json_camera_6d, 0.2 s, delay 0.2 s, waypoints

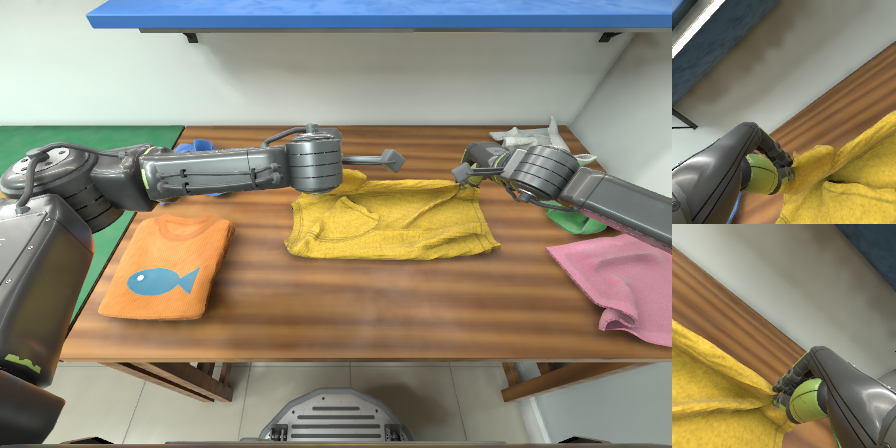R 278 -95 629, 0 38 93, -1 -93 38, 0, tips 15 38 124, 22 50 125, 4 47 126, -13 47 121, -28 49 109. L -10 -106 572, 1 35 94, 1 94 -35, 0, tips 15 -41 125, 22 -52 126, 6 -51 125, -13 -47 122, -27 -48 109. Base. Head 0 52. Camera 487, 0 -62 -78
{"right": {"position": [0.278, -0.095, 0.629], "rotation": [-1.000, 0.008, -0.001, -0.008, -0.926, 0.378], "gripper": 0.000, "thumb": [0.015, 0.038, 0.124], "index": [0.022, 0.050, 0.125], "middle": [0.004, 0.047, 0.126], "ring": [-0.013, 0.047, 0.121], "little": [-0.028, 0.049, 0.109]}, "left": {"position": [-0.010, -0.106, 0.572], "rotation": [1.000, -0.010, -0.005, 0.007, 0.938, -0.346], "gripper": 0.000, "thumb": [0.015, -0.041, 0.125], "index": [0.022, -0.052, 0.126], "middle": [0.006, -0.051, 0.125], "ring": [-0.013, -0.047, 0.122], "little": [-0.027, -0.048, 0.109]}, "base": [0.000, 0.000, 0.000], "head": [-0.001, 0.899]}

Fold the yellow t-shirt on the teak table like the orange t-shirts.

{"right": {"position": [0.281, -0.081, 0.622], "rotation": [-1.000, 0.013, 0.004, -0.011, -0.945, 0.326], "gripper": 0.000, "thumb": [0.020, 0.078, 0.102], "index": [0.018, 0.025, 0.112], "middle": [0.005, 0.035, 0.119], "ring": [-0.013, 0.046, 0.121], "little": [-0.028, 0.050, 0.109]}, "left": {"position": [-0.010, -0.063, 0.559], "rotation": [1.000, -0.009, -0.003, 0.007, 0.928, -0.373], "gripper": 0.000, "thumb": [0.021, -0.082, 0.100], "index": [0.018, -0.026, 0.113], "middle": [0.005, -0.039, 0.119], "ring": [-0.013, -0.047, 0.122], "little": [-0.027, -0.048, 0.109]}, "base": [0.000, 0.000, 0.000], "head": [0.001, 0.899]}
